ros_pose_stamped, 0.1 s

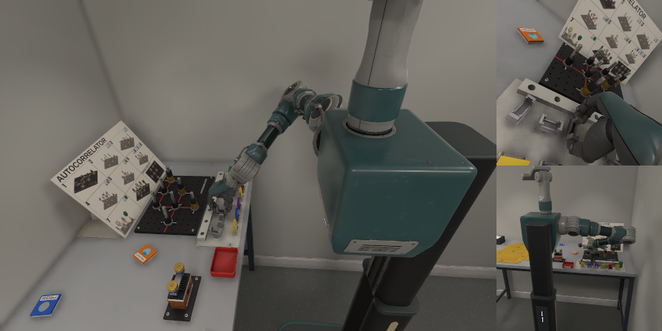R 398 -279 36, 0 -1 -100, 98 -22 0, 35, tips 15 21 124, 24 72 125, 6 71 125, -10 40 63, -21 39 56. Base. Camera 207 386 698, 10 -81 -57, -99 -9 -5
pose: {position: {x: 0.3981, y: -0.2791, z: 0.0355}, orientation: {x: 0.780, y: 0.626, z: -0.003, w: 0.002}}
gripper: {position: 0.0349}
thumb: {thumb_x: 0.0147, thumb_y: 0.0213, thumb_z: 0.1242}
index: {index_x: 0.0244, index_y: 0.0715, index_z: 0.1255}
middle: {middle_x: 0.0061, middle_y: 0.0708, middle_z: 0.1248}
ring: {ring_x: -0.0097, ring_y: 0.0398, ring_z: 0.0628}
little: {little_x: -0.0208, little_y: 0.0394, little_z: 0.0563}
base: {forward: 0.0000, left: 0.0000, turn_left: 0.000}

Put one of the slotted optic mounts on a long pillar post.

pose: {position: {x: 0.4011, y: -0.2802, z: 0.0599}, orientation: {x: 0.788, y: 0.616, z: -0.003, w: 0.001}}
gripper: {position: 0.0177}
thumb: {thumb_x: 0.0158, thumb_y: 0.0307, thumb_z: 0.1225}
index: {index_x: 0.0234, index_y: 0.0645, index_z: 0.1244}
middle: {middle_x: 0.0062, middle_y: 0.0666, middle_z: 0.1238}
ring: {ring_x: -0.0097, ring_y: 0.0399, ring_z: 0.0605}
little: {little_x: -0.0200, little_y: 0.0394, little_z: 0.0552}
base: {forward: -0.0001, left: 0.0001, turn_left: 0.000}
